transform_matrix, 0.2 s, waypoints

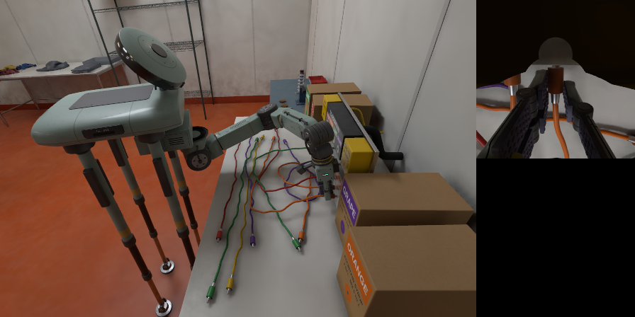R 673 -324 69, 21 -6 -98, -27 -96 0, 16. Base. Camera 302 -917 682, 9 82 -56, 98 -16 -8
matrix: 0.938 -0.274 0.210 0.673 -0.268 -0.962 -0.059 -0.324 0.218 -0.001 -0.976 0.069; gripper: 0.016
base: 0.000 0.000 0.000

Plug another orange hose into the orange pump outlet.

matrix: 0.931 -0.274 0.240 0.687 -0.265 -0.962 -0.068 -0.327 0.249 -0.001 -0.968 0.068; gripper: 0.000
